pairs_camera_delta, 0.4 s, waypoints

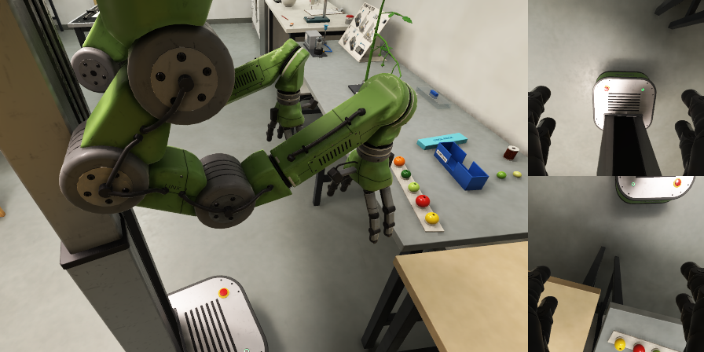R 202 73 660, 1 77 64, -42 -57 70, 126, tips 18 -74 147, 18 74 147, -18 74 147, -18 -74 147. L 64 -80 882, 1 77 63, 42 57 -70, 126, tips 18 74 147, 18 -74 147, -18 -74 147, -18 74 147. Base. Camera 1456, -1 -77 -63

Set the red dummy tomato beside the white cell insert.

R: position x=+1 y=+0 z=+1 rotation rx=-0.1 ry=+0.0 rz=+0.0 | L: position x=+1 y=+0 z=+1 rotation rx=-0.1 ry=+0.0 rz=+0.0 | base forward=+91 left=+81 turn_left=-7.2
